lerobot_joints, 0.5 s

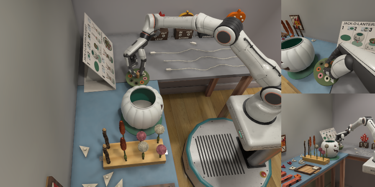R joints 42 53 61 25 91 -86, 679 -272 121, -12 59 -80, 98 20 0, 4, tips 21 48 176, 23 83 178, 9 63 89, -14 60 80, -31 60 72. Torso joints 478. Base. Camera 763 539 1057, -8 -58 -81, -100 9 3
{"j1.pos": 41.8, "j2.pos": 53.2, "j3.pos": 60.5, "j4.pos": 25.4, "j5.pos": 91.2, "j6.pos": -85.6, "grip.pos": 3, "thumb_x.pos": 21.1, "thumb_y.pos": 48.1, "thumb_z.pos": 176.3, "index_x.pos": 22.7, "index_y.pos": 83.2, "index_z.pos": 178.0, "middle_x.pos": 9.3, "middle_y.pos": 63.0, "middle_z.pos": 89.1, "ring_x.pos": -13.9, "ring_y.pos": 60.2, "ring_z.pos": 80.0, "little_x.pos": -31.1, "little_y.pos": 59.5, "little_z.pos": 72.5, "t1.pos": 477.5, "forward.pos": 0.0, "left.pos": 0.0, "turn_left.pos": 0.0}

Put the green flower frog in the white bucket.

{"j1.pos": 40.5, "j2.pos": 39.7, "j3.pos": 74.9, "j4.pos": 32.0, "j5.pos": 79.6, "j6.pos": -74.7, "grip.pos": 0, "thumb_x.pos": 23.3, "thumb_y.pos": 66.5, "thumb_z.pos": 170.7, "index_x.pos": 25.3, "index_y.pos": 66.1, "index_z.pos": 172.2, "middle_x.pos": 9.2, "middle_y.pos": 63.0, "middle_z.pos": 88.9, "ring_x.pos": -14.0, "ring_y.pos": 60.4, "ring_z.pos": 79.6, "little_x.pos": -30.6, "little_y.pos": 59.5, "little_z.pos": 72.6, "t1.pos": 477.6, "forward.pos": 0.0, "left.pos": 0.0, "turn_left.pos": 0.0}
